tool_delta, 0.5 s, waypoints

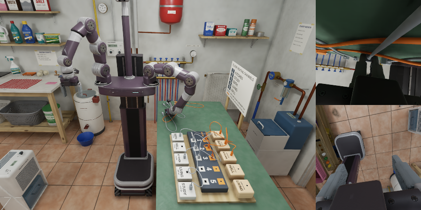R -554 505 1046, 0 100 0, -100 0 0, 94. L 92 804 1330, -29 58 76, -93 0 -36, 12. Base. Camera 823, 1 48 88, 100 -1 0

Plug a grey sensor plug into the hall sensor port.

R500500500500500500500 L491500488500500500488
